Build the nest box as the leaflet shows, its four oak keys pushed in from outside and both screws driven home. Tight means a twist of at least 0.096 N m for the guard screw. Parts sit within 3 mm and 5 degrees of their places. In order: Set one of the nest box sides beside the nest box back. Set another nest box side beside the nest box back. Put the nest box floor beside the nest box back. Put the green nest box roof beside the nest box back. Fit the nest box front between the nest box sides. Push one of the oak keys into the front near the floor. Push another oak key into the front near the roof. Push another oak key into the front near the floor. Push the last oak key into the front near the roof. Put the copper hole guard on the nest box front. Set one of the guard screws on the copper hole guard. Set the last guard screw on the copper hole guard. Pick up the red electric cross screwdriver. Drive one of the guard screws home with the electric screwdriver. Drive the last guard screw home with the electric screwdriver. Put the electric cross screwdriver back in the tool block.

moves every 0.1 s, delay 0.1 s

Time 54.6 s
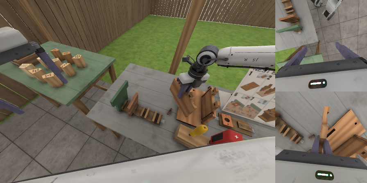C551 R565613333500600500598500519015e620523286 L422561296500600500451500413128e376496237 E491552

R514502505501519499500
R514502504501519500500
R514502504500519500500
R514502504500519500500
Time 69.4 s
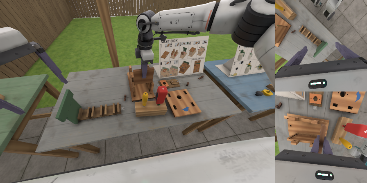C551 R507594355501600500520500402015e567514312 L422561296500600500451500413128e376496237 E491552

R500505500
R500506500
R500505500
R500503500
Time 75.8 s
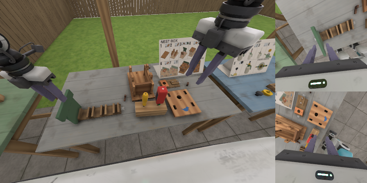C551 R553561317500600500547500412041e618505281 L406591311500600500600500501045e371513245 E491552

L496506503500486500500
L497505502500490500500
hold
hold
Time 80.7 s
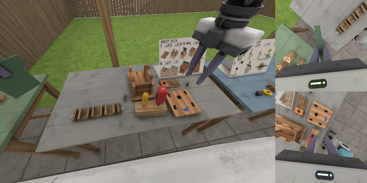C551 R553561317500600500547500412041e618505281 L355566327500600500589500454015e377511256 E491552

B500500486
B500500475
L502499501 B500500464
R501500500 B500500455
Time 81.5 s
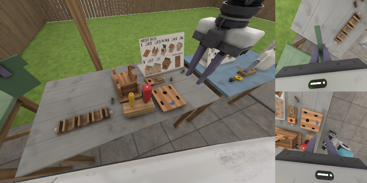C551 R553561317500600500547500412041e620506277 L356566327501600500589499454015e379511260 E491552

R501500500 B500500424
L500499500 B500500422
B500500421
B500500421
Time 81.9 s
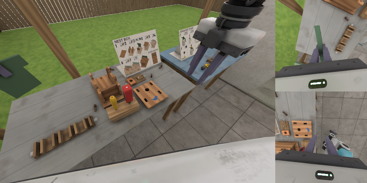C551 R554561317500600500546500411041e618506280 L356566327501600500589499454015e377511256 E491552

B500500423
B500500427
B500500432
B500500437
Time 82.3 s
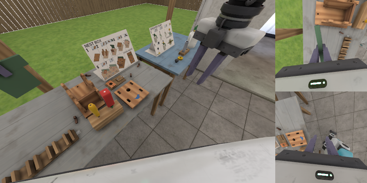C551 R553561317500600500546500411041e618506280 L356566327500600500589499454015e377511256 E491552

B500500444
B500500452
R499500500 B500500462
L499500499 B500500471
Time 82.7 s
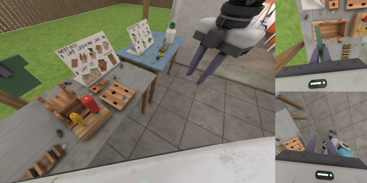C551 R553561317500600500546500411041e618506280 L356566327500600500589500454015e377511256 E491552

B500500481
L499499499 B500500491
R499500500500499500500 L499499499
hold
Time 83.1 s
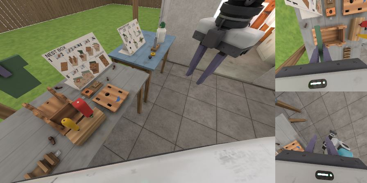C551 R553561317500600500546500411041e618506281 L356566327500600500589500454015e377511256 E491552

hold
hold
E501500
E515500
E542500
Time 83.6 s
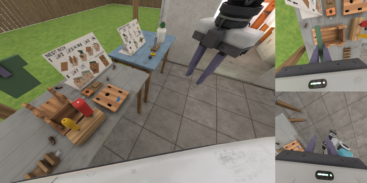C551 R553561317500600500547500412041e618506281 L356566327500600500589500454015e377511256 E491552

E571500
E588500
E584500
E559500
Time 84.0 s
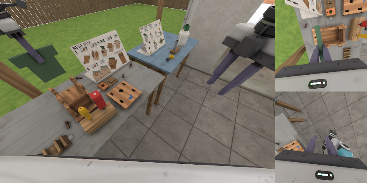C551 R572561301500600500524500403041e626506251 L383566359500600500575500434015e386511285 E505552

hold
hold
hold
hold
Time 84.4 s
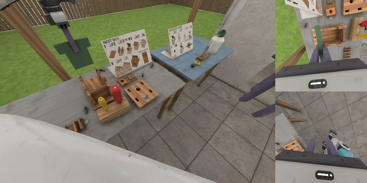C551 R584561286500600500504500400041e627506225 L410566380500600500561500420015e399511307 E517552

hold
hold
L500505500
L500511499
L499520499
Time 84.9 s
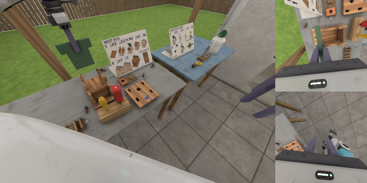C551 R585561285500600500504500400041e627506224 L411569380500600500560500420015e399512307 E517552

L499526500
L500523500
L500515500
L500507499
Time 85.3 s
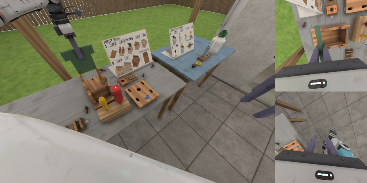C551 R585561285500600500504500400041e627506224 L411578380500600500560500420015e397516306 E517552

L500501499
hold
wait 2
L500502500501500500500
L500504501
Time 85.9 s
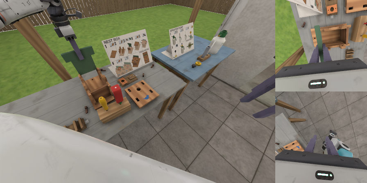C551 R585561285500600500504500400041e627506224 L411579380500600500560500420015e396516306 E517552

L500505501
L500505500
L500505500
L500505500
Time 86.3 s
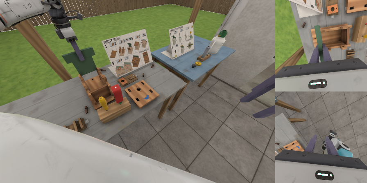C551 R585561285500600500504500400041e627506224 L411581380501600501560500420015e396517306 E517552

L500505500
L500505500
L500505500
L500503500
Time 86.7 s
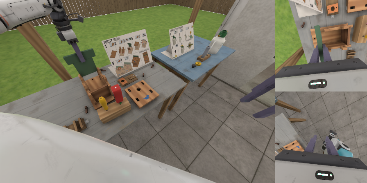C551 R585561285500600500504500400041e627506224 L411583380501600501560500420015e395518306 E517552

hold
hold
L500508500
L500517500
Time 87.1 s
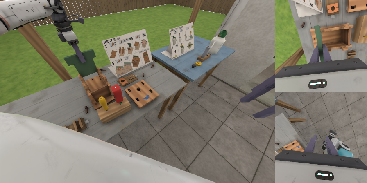C551 R585561285500600500504500400041e627506224 L411585380501600501560500420015e395519306 E517552

L500525500
L500530500
L500532500
L500532500
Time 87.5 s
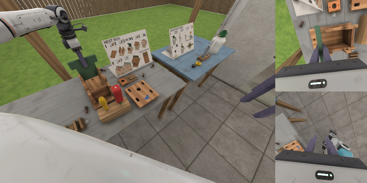C551 R585561285500600500504500400041e627506224 L411597380500600501560500420015e394524307 E517552

L500528500
L499522500
L500514500
L500509500
